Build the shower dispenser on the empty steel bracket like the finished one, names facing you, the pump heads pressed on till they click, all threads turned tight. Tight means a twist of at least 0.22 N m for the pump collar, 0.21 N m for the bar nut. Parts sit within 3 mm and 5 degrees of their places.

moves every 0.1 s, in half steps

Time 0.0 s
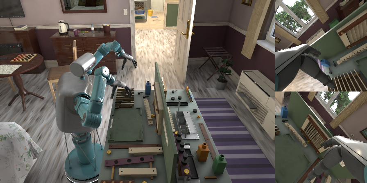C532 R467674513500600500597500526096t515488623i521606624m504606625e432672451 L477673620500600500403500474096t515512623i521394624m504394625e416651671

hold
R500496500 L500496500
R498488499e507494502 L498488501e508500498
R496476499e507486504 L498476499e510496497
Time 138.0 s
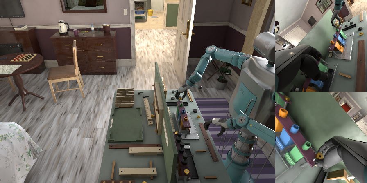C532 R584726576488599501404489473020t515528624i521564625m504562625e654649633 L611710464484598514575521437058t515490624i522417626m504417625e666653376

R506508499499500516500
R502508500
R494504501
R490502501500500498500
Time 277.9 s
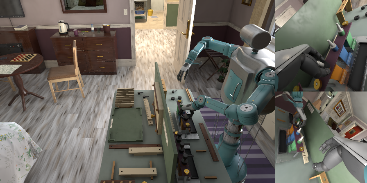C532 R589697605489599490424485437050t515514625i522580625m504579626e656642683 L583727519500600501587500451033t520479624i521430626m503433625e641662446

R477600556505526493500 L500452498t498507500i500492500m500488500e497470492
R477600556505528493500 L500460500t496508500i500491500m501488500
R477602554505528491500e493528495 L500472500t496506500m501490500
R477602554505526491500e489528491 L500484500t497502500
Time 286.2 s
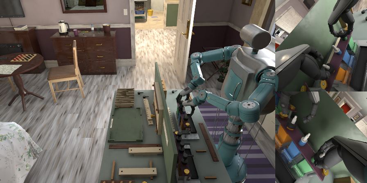C532 R585725561491600499404491474029t514524624i521569625m504568625e624664639 L583718519500600501587500451050t515486624i521421626m504421625e641656445

R502508500
R494506501
R490502501500500498500
R490502501499500492500
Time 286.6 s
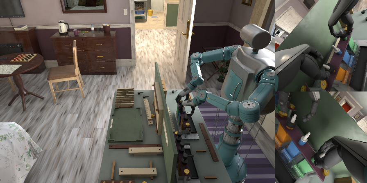C532 R583726561492600499404492474029t514524624i521569625m504568626e624665639 L583718519500600501587500451050t515486624i521421626m504421625e641656445

R494502499501500486500
R498504498501500486500
R502504498499500488500
R502502500
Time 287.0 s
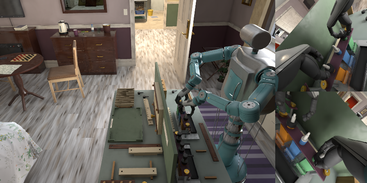C532 R583727561502600499403501474029t514524624i521569625m504568625e624664638 L583718519500600501587500451050t515486624i521421626m504421625e641656445

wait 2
Rt501508498i500495499
Rt500503500i500498500m500499500
Rt500499500i500501500m500501500
R500500500502500498500t500499500i500501500m500502500
Rt500498500i500502500m500502500
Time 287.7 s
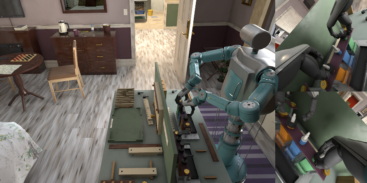C532 R583727561503600500403502474033t514523625i521571625m504570626e624664638 L583718519500600501587500451050t515486624i521421626m504421625e641656445

Rt500498500i500502500m500503500
Rt500495500i500506500m500506500
Rt501490500i500511500m500511500
Rt501486500i500515500m500515500
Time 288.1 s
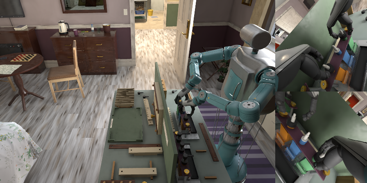C532 R583727561503600500403502474047t515516625i521579626m504578626e624664638 L583718519500600501587500451050t515486624i521421626m504421625e641656445

Rt501486500i500513500m500514500
hold
hold
hold
hold
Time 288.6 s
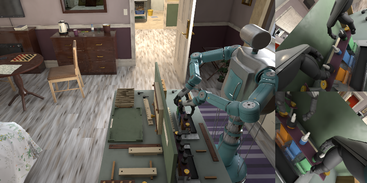C532 R583727561503600500403502474070t515505625i521589626m504589626e624664638 L583718519500600501587500451050t515486624i521421626m504421625e641656445

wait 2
R500500500500498502500
R498502502500494504500
R498504500500488504500
R497502486500486502500
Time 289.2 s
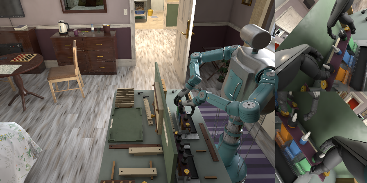C532 R583727561500600500405500469070t515504625i521589626m504590626e624664638 L583718519500600501587500451050t515486624i521421626m504421625e641656445

R495500468500486502500
R490500459500486500500e487490467
R482500461500486500500e489492469
R473500466500486500500e491494469
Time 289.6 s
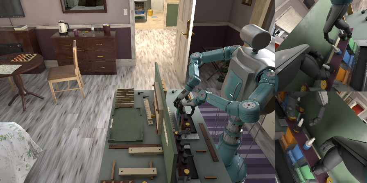C532 R581727554500600500408500461070t515504625i521589626m504590626e622662633 L583718519500600501587500451050t515486624i521421626m504421625e641656445

R467500473500486500500
R465500489500486500500
R464498503498488500500
R465498517498492500500
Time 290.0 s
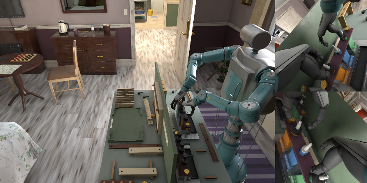C532 R574727550500600500413500451070t517504625i521589626m504590626e621661629 L583718519500600501587500451050t515486624i521421626m504421625e641656445

R469500529
R478502542t494500500
R492504549t490498499
R514506547t488493499
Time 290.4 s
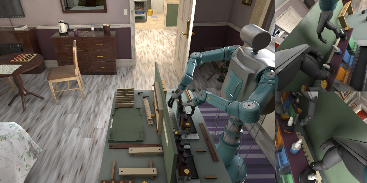C532 R569726556500600500413500450060t520514625i521589626m504590626e621661633 L583718518500600501587500451050t515486624i521421626m504421625e641656444

R533508535t490487498
R543506514t495486499e506498526
R544504494t500488499
R532500477t503493500
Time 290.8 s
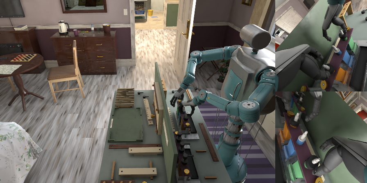C532 R576727560500600500414500449073t508501624i521589626m504590626e623661639 L583718519500600501587500451050t515486624i521421626m504421625e641656445

R519502468t505498500
R500500462t505504501
R487500465t505506501
R472500475t504508501
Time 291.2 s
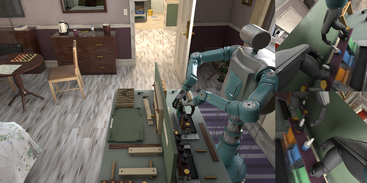C532 R577728553501600500414500450077t514497624i521589626m504590626e622662633 L583718519500600501587500451050t515486624i521421626m504421625e641656445

R461500490t502509501
R459500510t499510501
R464502527t496509500
R478502542t493506500
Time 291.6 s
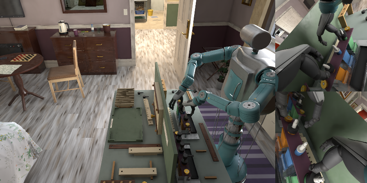C532 R571727551501600500414500450069t522506625i521589626m504590626e621661630 L583718519500600501587500451050t515486624i521421626m504421625e641656444

R494504549t491501500
R516506545t490494500e508494541
R533506533t491489500
R541504512t496486499
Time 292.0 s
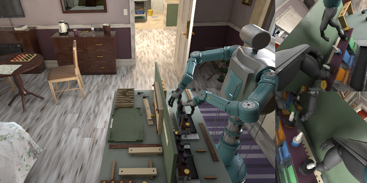C532 R572727560500600500414500450060t511515625i521589626m504590626e622660637 L583718519500600501587500451050t515486624i521421626m504421625e641656445

R541504492t500486499
R534502473t504489499
R521502462t507493500
R500500462t507497500
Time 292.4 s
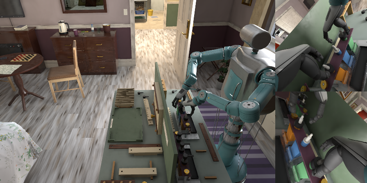C532 R578728556500600500414500449076t509499623i521589626m504590626e623662636 L583718519500600501587500451050t515486624i521421626m504421625e641656445

R483500465t508501501
R468500477t506504501
R461502492t503506501
R461500512t500508501
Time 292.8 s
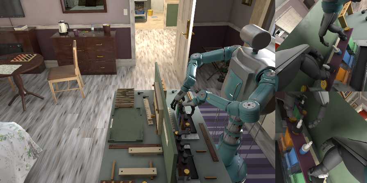C532 R574728551501600500414501449078t521497624i521589626m504590626e621663630 L583718519500600501587500451050t515486624i521421626m504421625e641656445

R467500529t496509501
R478502544t493508500e500488524
R495504551t490503500
R517508549t488496499
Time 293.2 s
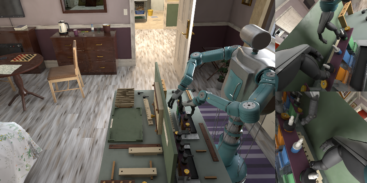C532 R569727556500600499413500450058t525517624i521589626m504590626e621661633 L583718518500600501587500451050t515486624i521421626m504421625e641656444

R534510537t486488499
R546510516t490482499
R545508492t496480499
R531502471t502485500
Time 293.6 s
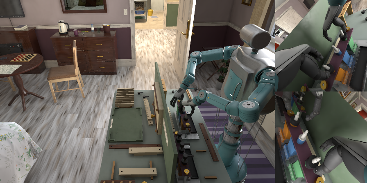C532 R576728560500600500414500450069t506505623i521589626m504590626e623662638 L583718519500600501587500451050t515486624i521421626m504421625e641656445

R519502462t505491500
R499502464t506496501
R483500469t506500501
R484500479t506504501
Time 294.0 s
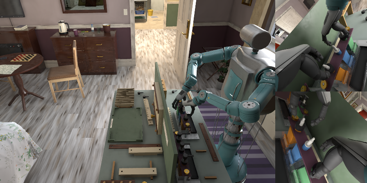C532 R578729553501600500414500450080t511494623i521589626m504590626e622663632 L583718519500600501587500451050t515486624i521421626m504421625e641656445

Rt504508501
Rt502509501
Rt501508500
Rt500508500
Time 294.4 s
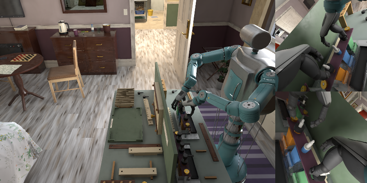C532 R576729551500600500414500450075t517499624i521589626m504590626e622663631 L583718519500600501587500451050t515486624i521421626m504421625e641656445

Rt499507500
R490500501t498506500
R474500500t497505500
R463500507
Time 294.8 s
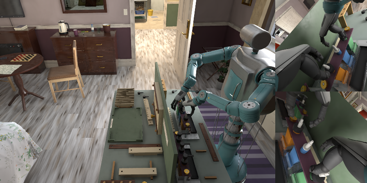C532 R574729551500600500414500450069t520505624i521589626m504590626e621663630 L583718519500600501587500451050t515486624i521421626m504421625e641656445

R464500521t494504501
R475502536t492501501e500488520
R492504547t491497500
R512504543t491493500
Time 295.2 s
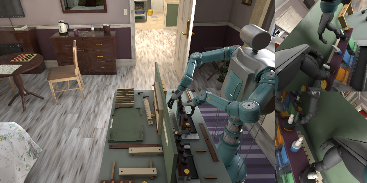C532 R569728556500600500413500450059t516515625i521589626m504590626e621661633 L583718519500600501587500451050t515486624i521421626m504421625e641656444

R531504531t494489499
R539504512t498488499
R542502494500500500500t502490499
R534500477t504492500
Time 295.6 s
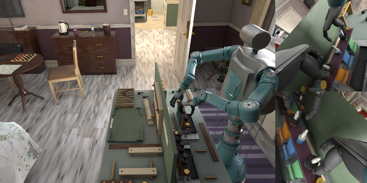C532 R576729560500600500414500450071t508504624i521589626m504590626e623662638 L583718519500600501587500451050t515486624i521421626m504421625e641656445

R521502466t506496500
R512502461t506499500
R510500461t505502500
R511500493t504503501
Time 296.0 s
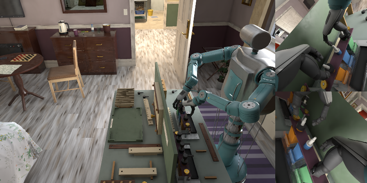C532 R579729552500600500414500450075t515499624i521589626m504590626e622664633 L583718519500600501587500451050t515486624i521421626m504421625e641656444

R511500551t501504501e510490547
R487500574
R448500547t499503500
R447500509
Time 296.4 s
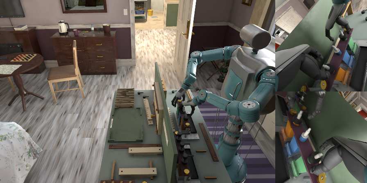C532 R576729563500600500414500450071t516503625i521589626m504590626e624662640 L583718519500600500587500451050t515486624i521421626m504421625e641656445

R487498487
R522500480
R532500477
R527500467
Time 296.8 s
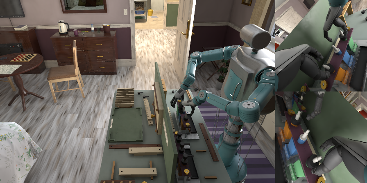C532 R576729560500600500414500450071t511503624i521589626m504590626e623663638 L583718519500600500587500451050t515486624i521421626m504421625e641656445

R518500460t505501501
R512498459t507504501e491500469
R511498465t506506501
R510500499
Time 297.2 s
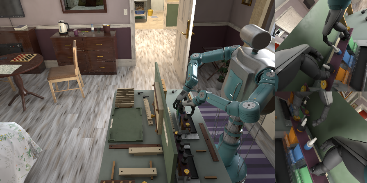C532 R580729552500600500414500450071t517504625i521589626m504590626e622663633 L583718519500600501587500451050t515486624i521421626m504421625e641656444

R509500553t499501500
R487500572
R448500545
R447500509e493486487
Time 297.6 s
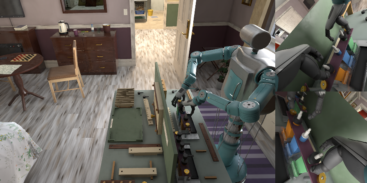C532 R576729563500600500414500450070t516505625i521589626m504590626e624662640 L583718519500600500587500451050t515486624i521421626m504421625e641656445

R487500487
R524500480
R534500477t501500500
R527500467
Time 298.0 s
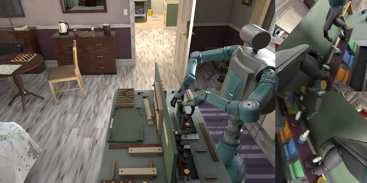C532 R576729560500600500414500450071t511503624i521589626m504590626e623662638 L583718519500600500587500451050t515486624i521421626m504421625e641656445

R516500460t505501500
R512498459t506503501
R512498461t508507501
R510500497
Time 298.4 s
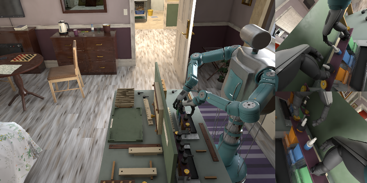C532 R580729552500600500414500449071t516503625i521589626m504590626e622663633 L583718519500600501587500451050t515486624i521421626m504421625e641656445

R509500553t500502500e511492549
R487500574t498500500e512484559
R448500545
R449500509t498499500
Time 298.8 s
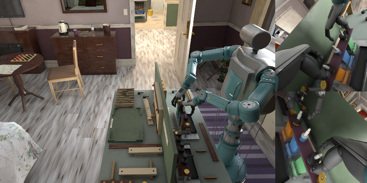C532 R576729563500600500414500450069t516505625i521589626m504590626e624661640 L583718519500600500587500451050t515486624i521421626m504421625e641656445

R489500487
R522500482
R532500477
R527500467t505499500
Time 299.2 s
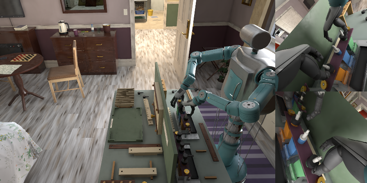C532 R576729560500600500414500450071t511503624i521589626m504590626e623662638 L583718519500600501587500451050t515486624i521421626m504421625e641656445

R516500460t506501500
R517498462t507503501
R522498476t508506501
R523500506t503505501
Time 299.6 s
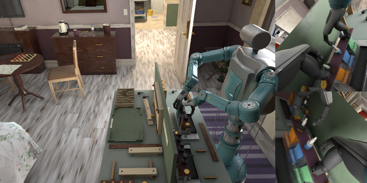C532 R581729553500600500414500449071t517503624i521589626m504590626e622663634 L583718519500600501587500451050t515486624i521421626m504421625e641656444

R518498543t499501500e510492541
R513498549e510488545
hold
R501500506t499499500
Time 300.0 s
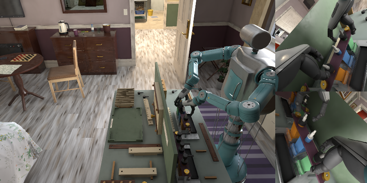C532 R583729561500600500414500450070t516505625i521589626m504590626e624662641 L583718519500600501587500451050t515486624i521421626m504421625e641656445

Rt499500500
R500500500
Rt499504500i500496500m500495500
hold
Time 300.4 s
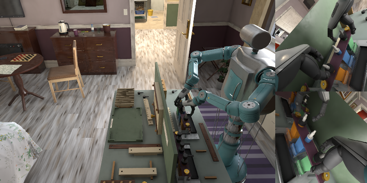C532 R583729560500600500414500450069t515505625i521589626m504589626e624662641 L583718519500600501587500451050t515486624i521421626m504421625e641656445

Rt500504500i500496500
Rt500504500i500496500m500495500
Rt500504500i500496500m500495500
Rt500504500i500496500m500495500
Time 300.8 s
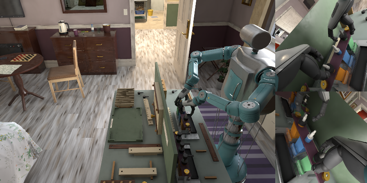C532 R583729560500600500414500450058t515510625i521583626m504582626e624662641 L583718519500600501587500451050t515486624i521421626m504421625e641656445

Rt500504500i500495500m500494500
Rt500504500i500495500m500494500
Rt500504500i500495500m500494500
Rt500504500i500495500m500494500
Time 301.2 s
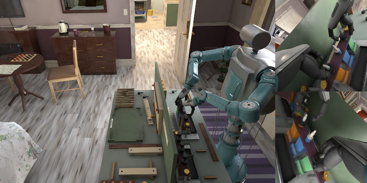C532 R583729560500600500414500450047t515514625i521578626m504575626e624662641 L583718519500600501587500451050t515486624i521421626m504421625e641656445

Rt500504500i500495500m500494500
Rt500504500i500494500m500494500
Rt500505500i500494500m500494500
Rt500505500i500494500m500494500
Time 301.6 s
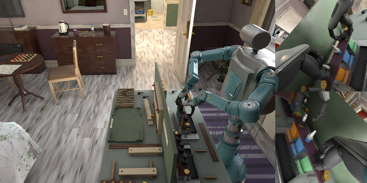C532 R583729560500600500414500450038t515518625i521572626m504569626e624662641 L583718519500600501587500451050t515486624i521421626m504421625e641656445

Rt500505500i500494500m500497500
Rt500505500i500494500m500500499
Rt500502500i500498500m500497499
Rt501512497i500492497m501493497
